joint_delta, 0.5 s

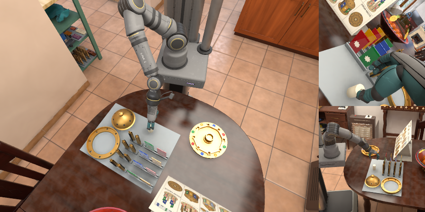R joints 75 44 70 136 -118 31 90, 439 -32 130, -2 1 -100, 100 -6 -2, 51, tips 12 7 104, 18 70 106, 3 71 106. Torso joints 581. Base. Camera 776 93 918, -48 -13 -87, -22 97 -2

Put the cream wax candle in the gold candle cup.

R502588434484365520531499t500499500i500500500m500499500 B500500500
